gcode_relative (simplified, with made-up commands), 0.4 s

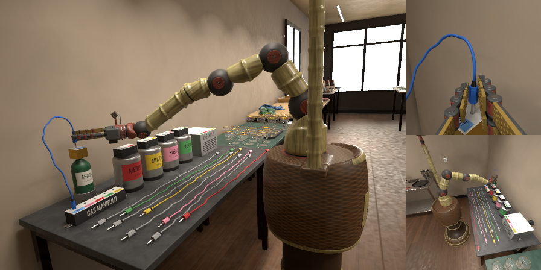R 904 408 1054, 72 70 0, 70 -72 1, 16. Base. Camera -141 1105 1265, 50 -84 -21, -87 -50 -6

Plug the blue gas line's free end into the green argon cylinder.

G91 G1 X-1.9 Y1.3 Z-3.6 A0.0 B0.0 C0.0 S0.0
